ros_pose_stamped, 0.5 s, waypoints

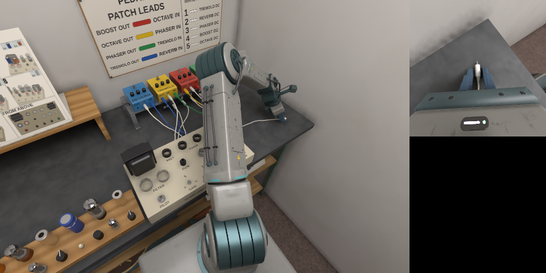R 392 -530 15, -23 -49 -84, -90 43 0, 22. Base. Head -30 50. Camera -10 111 666, 56 -32 -76, -50 -87 0
pose: {position: {x: 0.3924, y: -0.5298, z: 0.0155}, orientation: {x: 0.514, y: -0.811, z: 0.150, w: 0.235}}
gripper: {position: 0.0225}
base: {forward: 0.0000, left: 0.0000, turn_left: 0.000}
head: {pan: -0.522, tilt: 0.866}

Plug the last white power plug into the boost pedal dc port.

pose: {position: {x: 0.3924, y: -0.5298, z: 0.0144}, orientation: {x: 0.514, y: -0.811, z: 0.150, w: 0.234}}
gripper: {position: 0.0004}
